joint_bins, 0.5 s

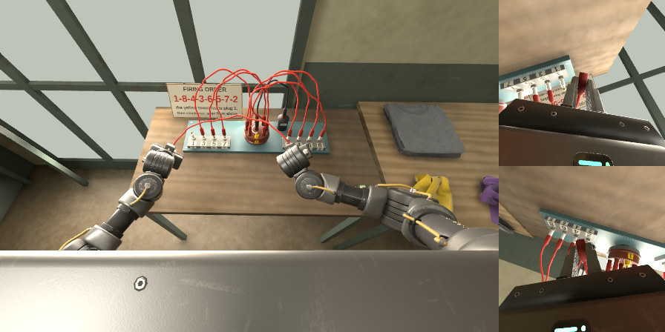R joints 33 23 -77 97 41 -84 11, 558 -173 147, 62 -22 -75, -21 88 -43, 16. L joints 10 23 -30 95 18 -58 -6, 585 312 125, 70 18 -69, 22 86 45, 16. Torso joints 919. Base. Head 0 60. Camera 117 0 818, 50 0 -87, 0 -100 0

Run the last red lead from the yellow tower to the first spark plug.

117 102 138 106 140 191 155 0 120 115 161 113 83 196 183 0 128 128 128 128 128 128
